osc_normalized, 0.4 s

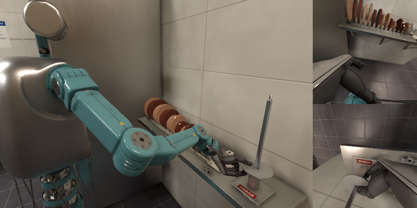R 454 -691 93, 53 -85 -4, 3 7 -100, 11, tips 15 28 124, 16 65 125, 6 43 69. L 227 51 57, -29 -70 -65, -90 -3 44, 96, tips 15 12 123, 21 -106 124, 4 -106 125. Base. Camera -135 -791 509, 70 65 -31, 68 -73 -2

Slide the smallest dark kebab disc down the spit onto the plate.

[-0.033, 0.053, 0.000, 0.000, 0.000, 0.000, 0.76, 0.000, 0.000, 0.000, 0.000, 0.000, 0.000, 0.000, -0.002, 0.013, 0.000, 0.000, 0.000, 0.000, 0.000, 0.000, -1.00, 0.000, 0.000, 0.000, 0.000, 0.000, 0.000, 0.000, 0.000, 0.000, 0.000, 0.000, 0.000]
